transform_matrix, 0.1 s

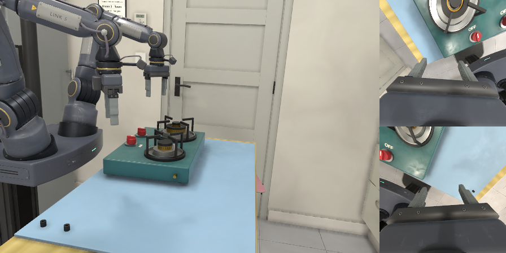R 395 -227 1086, 3 2 -100, 56 -83 0, 80. L 366 269 1089, 0 0 -100, -50 -87 0, 80. Base. Camera 763 -989 1274, -18 95 -24, 98 20 5
right matrix: 0.826 0.562 0.030 0.395 0.562 -0.827 0.019 -0.227 0.035 0.001 -0.999 1.086; gripper: 0.080
left matrix: 0.868 -0.497 0.000 0.366 -0.497 -0.868 -0.003 0.269 0.001 0.003 -1.000 1.089; gripper: 0.080
base: 0.000 0.000 0.000

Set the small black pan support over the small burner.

right matrix: 0.855 0.518 0.003 0.376 0.518 -0.855 0.001 -0.259 0.003 0.001 -1.000 1.091
left matrix: 0.868 -0.497 0.000 0.366 -0.497 -0.868 -0.003 0.270 0.002 0.002 -1.000 1.089
